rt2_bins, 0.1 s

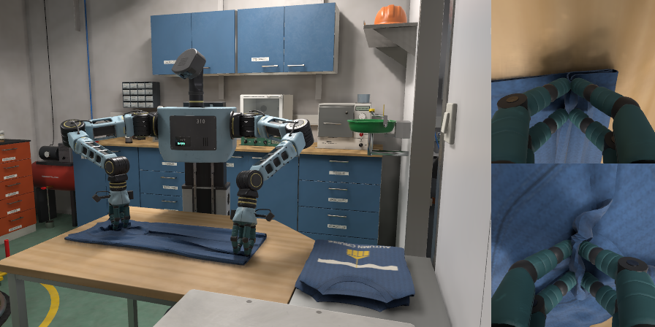R 379 -214 30, 0 0 -100, -75 -66 0, 0, tips 20 -5 132, 19 11 132, -19 13 130, -19 -2 131. L 563 266 25, 33 -7 -94, 92 -18 34, 0, tips 19 5 130, 19 -10 130, -19 -13 130, -19 3 130. Base. Camera 1761 436 493, -98 -13 -16, -13 99 0

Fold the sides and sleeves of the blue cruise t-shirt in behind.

0 127 127 128 128 128 128 254 128 127 129 128 129 129 128 129 129 128 127 130 127 128 128 129 130 130 255 128 129 129 128 127 128 128 128 128 128 129 129 128 128 128
